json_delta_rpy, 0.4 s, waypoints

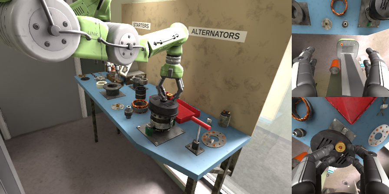R 551 -61 188, 0 0 -100, 62 -79 0, 31, tips 19 -24 147, 18 23 147, -18 23 147, -18 -23 147. L 355 159 299, 0 0 -100, 0 -100 0, 126, tips 18 74 147, 18 -74 147, -18 -74 147, -18 74 147. Base. Camera 68 -541 500, 54 72 -43, 81 -58 4

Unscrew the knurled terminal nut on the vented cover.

{"right": {"position": {"x": -2.8, "y": 14.8, "z": 0.0}, "rotation": {"roll": 0.1, "pitch": -0.1, "yaw": -52.8}, "thumb": {"thumb_x": 0.0, "thumb_y": 0.2, "thumb_z": 0.0}, "index": {"index_x": 0.0, "index_y": -0.2, "index_z": 0.0}, "middle": {"middle_x": 0.0, "middle_y": 0.0, "middle_z": 0.2}, "ring": {"ring_x": 0.0, "ring_y": -0.3, "ring_z": 0.2}}, "left": {"position": {"x": 0.1, "y": 0.1, "z": -0.1}}, "base": {"forward": 0.0, "left": 0.1, "turn_left": 0.0}}
